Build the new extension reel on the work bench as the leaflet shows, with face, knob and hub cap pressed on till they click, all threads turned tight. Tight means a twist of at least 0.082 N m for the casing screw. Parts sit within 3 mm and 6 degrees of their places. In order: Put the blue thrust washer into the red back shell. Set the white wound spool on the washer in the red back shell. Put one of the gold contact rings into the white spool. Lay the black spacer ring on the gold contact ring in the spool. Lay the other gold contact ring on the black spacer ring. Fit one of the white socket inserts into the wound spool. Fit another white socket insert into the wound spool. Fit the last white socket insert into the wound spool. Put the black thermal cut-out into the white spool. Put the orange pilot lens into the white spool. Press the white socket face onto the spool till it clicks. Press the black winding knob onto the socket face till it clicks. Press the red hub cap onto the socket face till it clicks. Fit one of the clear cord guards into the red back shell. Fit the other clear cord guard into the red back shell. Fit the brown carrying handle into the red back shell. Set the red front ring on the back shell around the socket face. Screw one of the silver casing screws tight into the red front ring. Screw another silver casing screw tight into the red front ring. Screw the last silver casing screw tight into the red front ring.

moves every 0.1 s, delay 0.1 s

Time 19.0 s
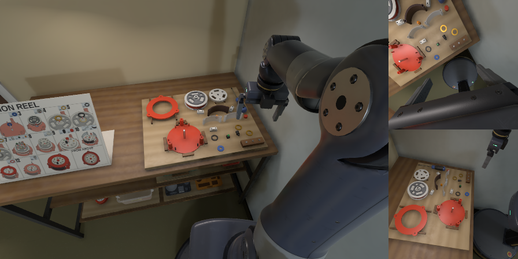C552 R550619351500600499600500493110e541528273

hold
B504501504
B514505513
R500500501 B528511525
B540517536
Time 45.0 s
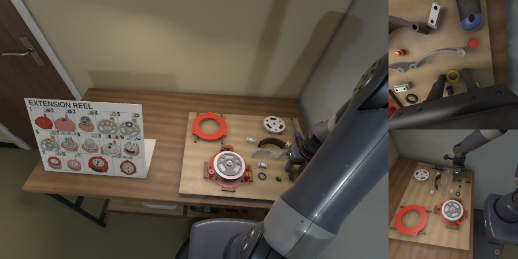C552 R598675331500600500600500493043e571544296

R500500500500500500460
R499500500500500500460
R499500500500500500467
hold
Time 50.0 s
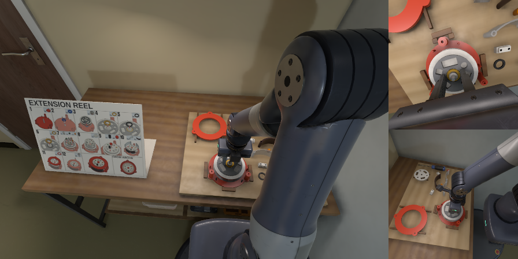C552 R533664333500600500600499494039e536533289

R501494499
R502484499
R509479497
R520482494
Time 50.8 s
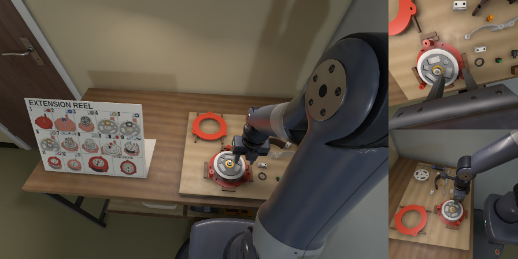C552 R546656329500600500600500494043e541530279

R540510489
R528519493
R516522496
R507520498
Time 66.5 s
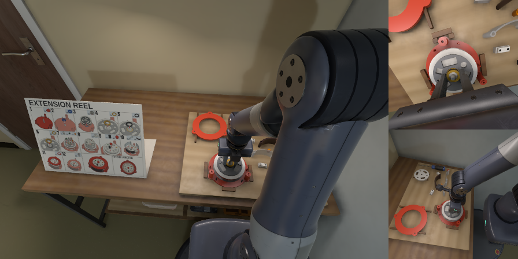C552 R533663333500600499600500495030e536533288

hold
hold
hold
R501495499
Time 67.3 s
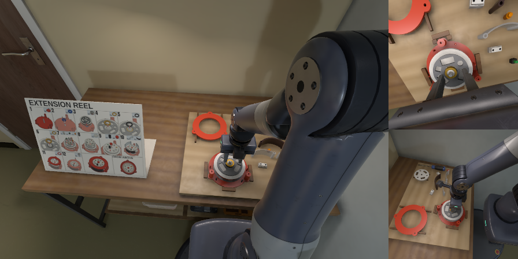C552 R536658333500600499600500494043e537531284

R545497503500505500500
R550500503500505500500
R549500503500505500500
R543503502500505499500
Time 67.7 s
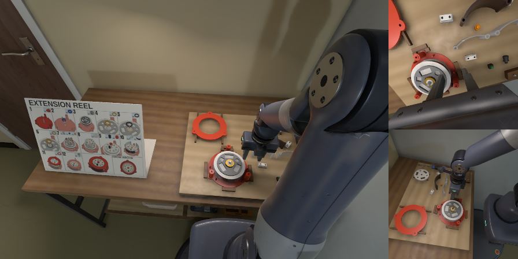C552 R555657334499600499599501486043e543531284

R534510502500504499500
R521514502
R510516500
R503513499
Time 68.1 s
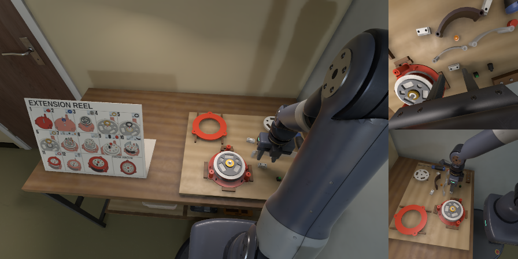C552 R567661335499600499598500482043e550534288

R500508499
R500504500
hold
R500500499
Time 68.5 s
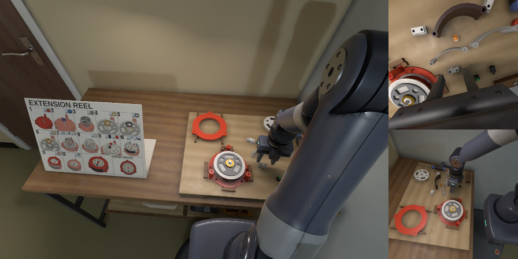C552 R567665335500600499598500482043e552536292

R500500499
hold
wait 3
R500508500
R500517500
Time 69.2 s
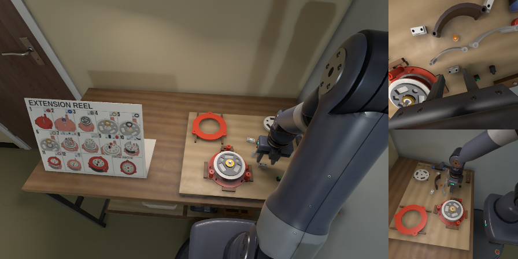C552 R567665335500600499598500482043e552536292

R500518500
R500514500
R500509499
R501506499
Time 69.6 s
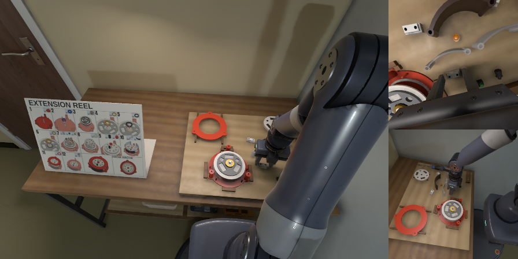C552 R567672335500600499598500482043e554539297

hold
R500500500
R500499500501500500460
R500499500501500500460
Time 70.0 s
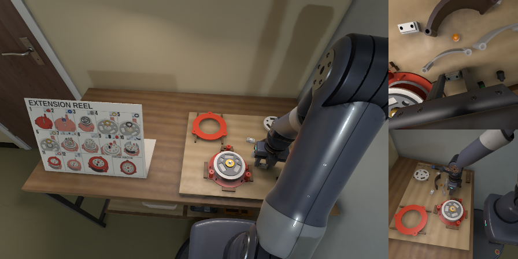C552 R567674335500600499598500482043e554540299

R500500499500500500460
R500500499
hold
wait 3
R500489499
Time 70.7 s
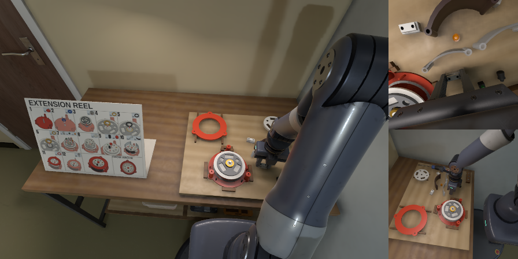C552 R567673335500600500598500482032e554540299

R499478499
R495469500
R488467502500499500500
R474475504500498500500
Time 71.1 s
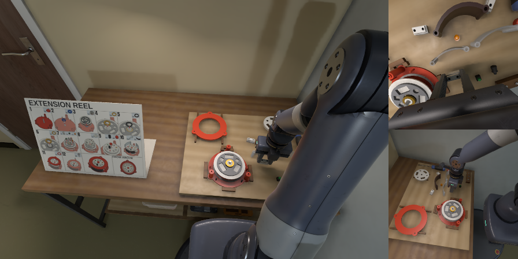C552 R566663336500600500598500482032e551536292

R461487506500497500500
R452495507500496500500
R449499508500495501500
R454500507500496501500
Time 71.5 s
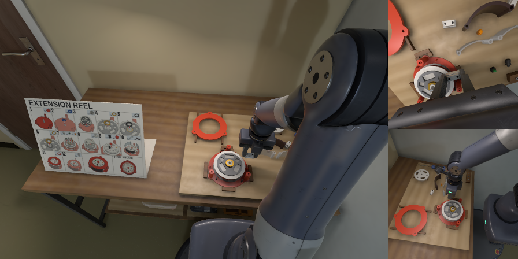C552 R548658339501600500599499487032e543532287

R463501505500497501500
R475505503500498501500
R487508502
R495508501
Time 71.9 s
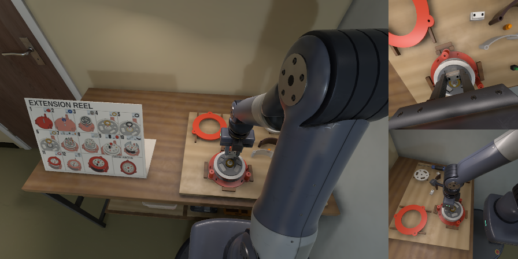C552 R534659341501600500600499491032e537533289

R499506500500499500500
hold
R501500499500500500500
hold
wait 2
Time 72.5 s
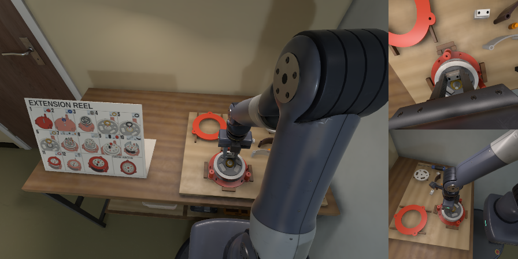C552 R533662341500600499600500492032e536534291

hold
R500500500
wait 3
R500500500
R500501500
R500502500
hold
R501502499
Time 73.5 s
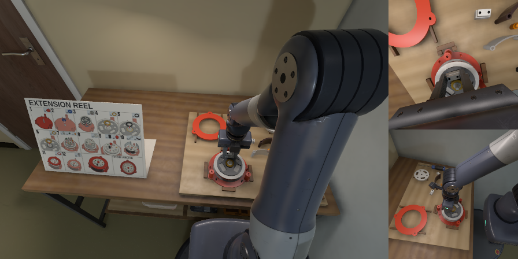C552 R533662341500600499600500492032e536535292

R501504499
R500504500
R500503500
hold
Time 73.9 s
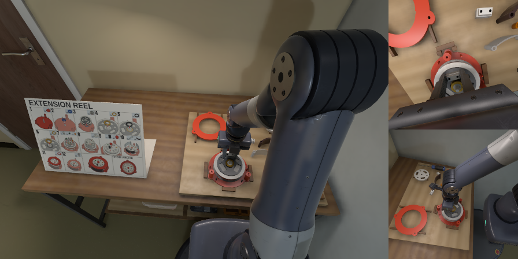C552 R533664341500600499600500492032e536535293

hold
hold
R501500499500500500510
R501500499500500500508
hold
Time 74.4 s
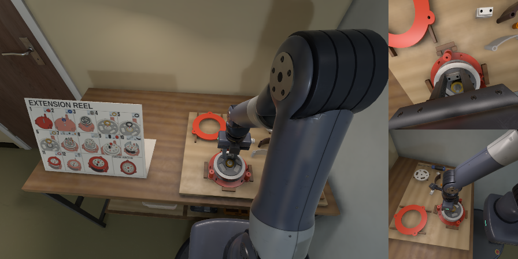C552 R533664341500600500600500492038e536535294

hold
R501494500500499500500
R502485501500497500500
R507483506500491500500
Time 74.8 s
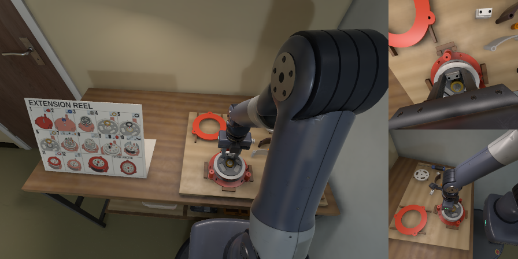C552 R534662341500600499600499493040e536535293

R514490512500482500500
R521496518500473500482
R525499522500466500500
R527500523500463500500
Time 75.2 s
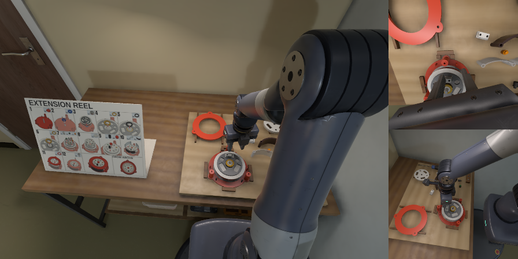C552 R540658347500600499597500524036e539535292

R528500524501463500500
R528500524501463500500
R528499524501462500500
R526500522500465499500
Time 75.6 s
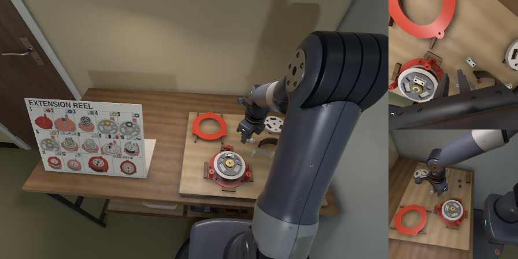C552 R552659358499600500569501573022e544538299

R522501519500470499500
R516506514500477500500
R509513508501487500500
R505515503501494500500
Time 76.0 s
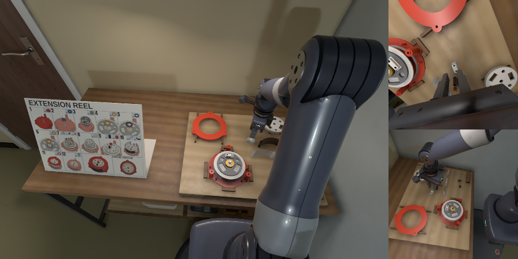C552 R561661366499600499535501594022e548543305

R502511500
R500505499
hold
hold
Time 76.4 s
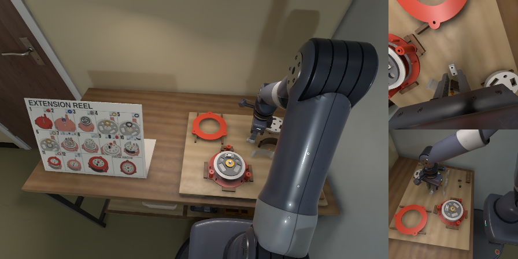C552 R561665366499600500532500595022e550545308

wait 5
R500507500
R500514500
R500514500
R500510499500500499500
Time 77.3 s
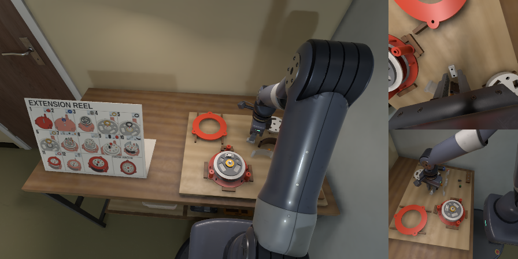C552 R561668366499600500532500595022e550547310

R500507499
R500504499
hold
hold
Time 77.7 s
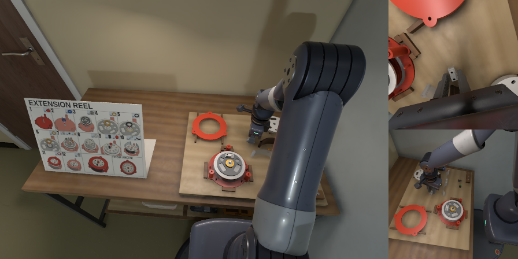C552 R561672366500600500532500595022e550549312

R501499499500500500477
hold
hold
R500500500
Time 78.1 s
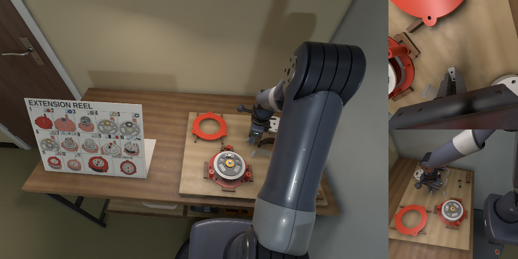C552 R562672366500600500532500595011e550549312

hold
hold
R500488499
R499475499
R498464497500501500500
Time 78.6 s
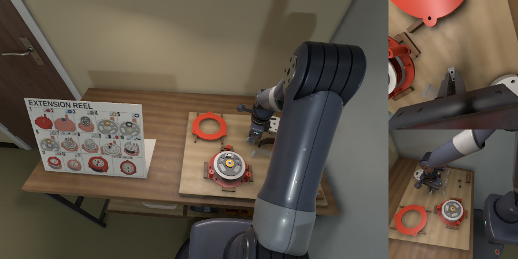C552 R561670366500600500532500595010e550548311

R495462494500503501500
R487470484500509501500
R477482475500515500500
R470491468500519500500
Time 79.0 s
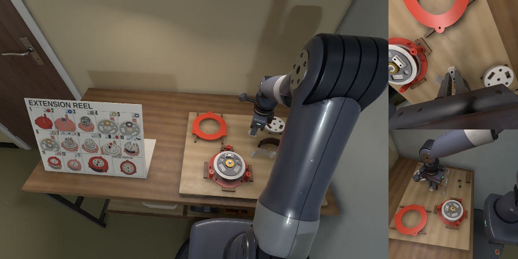C552 R558656363500600500538500592010e547540301

R467498464499521500500
R465500463499523500500
R464500463500523501500
R465499463500523501500
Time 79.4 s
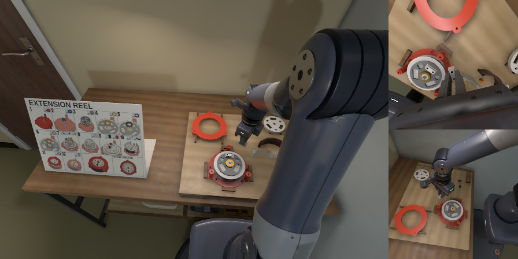C552 R544654349501600500565500576010e540534290

R467499464499522501500
R471501468499519500500
R477504475500516500500
R486511485500510501500
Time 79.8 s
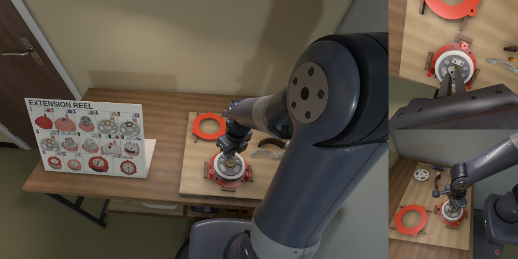C552 R530654334501600499586499552010e535530280

R494516493500505501500
R498513498
R500507499
R501503500
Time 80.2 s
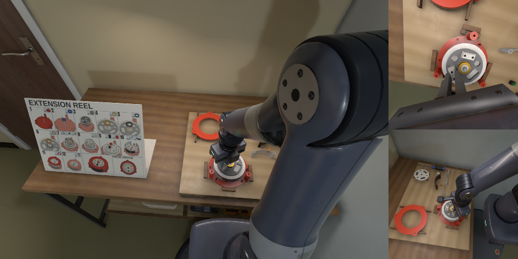C552 R526659329500600500590500543010e534531282

R501501500
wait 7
R500500500
R500501500
R500502499499499500500
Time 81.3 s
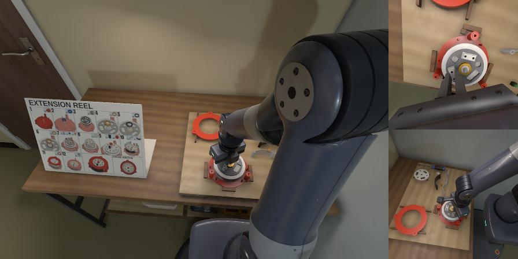C552 R526660329500600500590500543010e534531283

hold
R500502500500500500500
R500504500
R501504499
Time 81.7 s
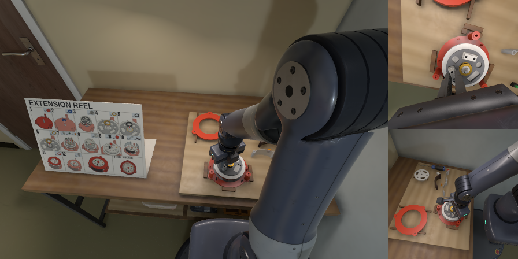C552 R526661329500600499590500543010e533531284

R501503499
hold
R500500500
hold
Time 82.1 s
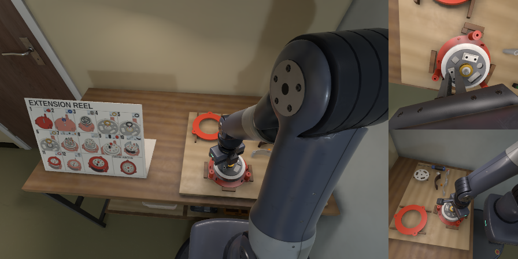C552 R526662329500600499590500543010e533532285

hold
R501500500500500500510
R501500500500500500508
hold
R500499499
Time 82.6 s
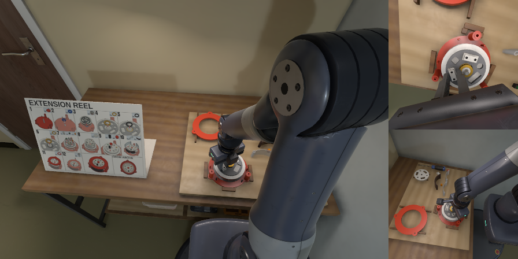C552 R526662329501600499590500543019e533532285

R500498499
R502489500
R505481501500502500504
R515484505500507500500
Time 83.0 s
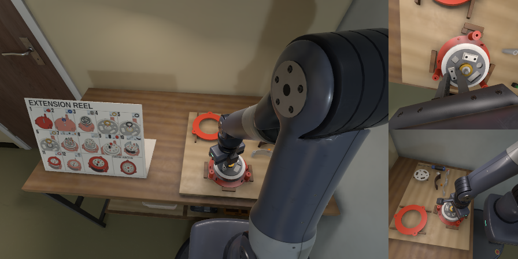C552 R526660329501600499590500543018e533531283

R527491511500512500500
R538496516500517500500
R544499518500520500500
R547501519500522500500
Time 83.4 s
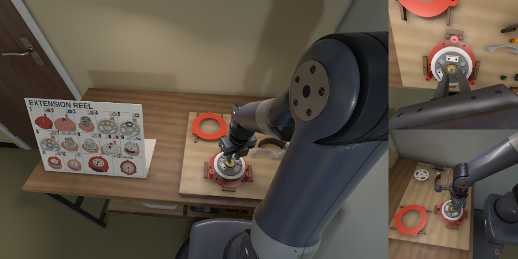C552 R536656334500600499596500528022e538531282

R548501519500522499500
R548501519500522499500
R548501520501522499500
R547501519501521500500
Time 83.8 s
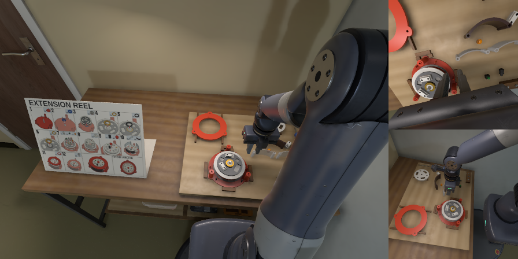C552 R557656342500600499600500494022e546533289

R547501519500521500500
R547501519500522499500
R547501519500522499500
R546500518500521500500
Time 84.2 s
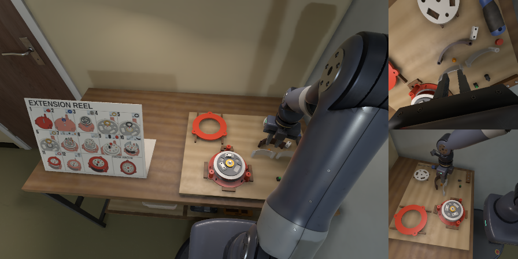C552 R577657351499600499593500462022e555538296

R545501518500520500500
R537505515501517499500
R529509511501513499500
R517514506500508499500
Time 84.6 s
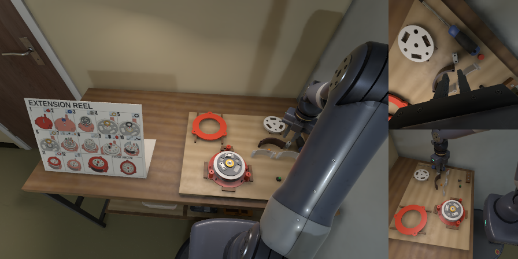C552 R596658358499600499577500437022e565545302

R506517503
R501513501
R500507499501500500500
hold
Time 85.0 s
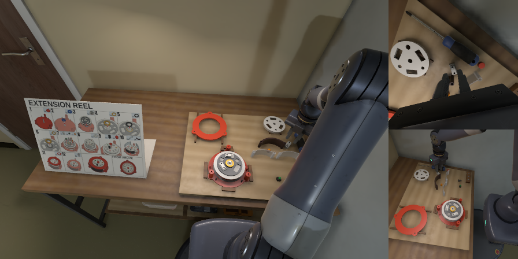C552 R601664360500600499573499431022e569549306

R500500499
hold
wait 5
R500507499
R500514499
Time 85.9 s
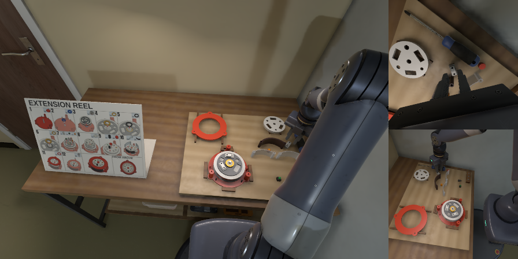C552 R601665360500600500573500431022e569549306

R500514500
R500510500
R500506500500501500500
R500504499
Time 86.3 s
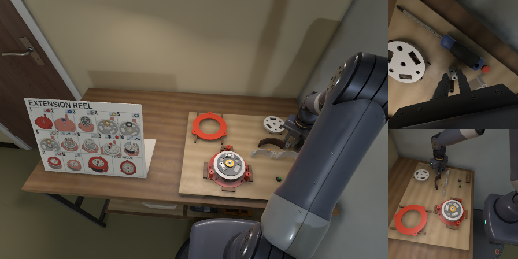C552 R601671360500600500573500431022e570552309

hold
hold
R500500499500500500477
hold
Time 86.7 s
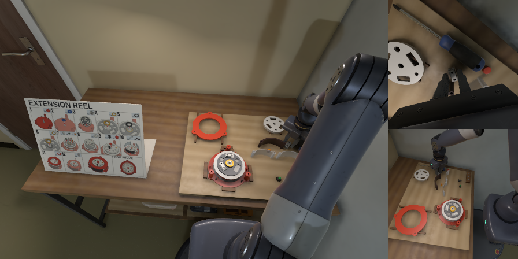C552 R601672360500600499572500431022e571553309

hold
hold
hold
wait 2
R499488499
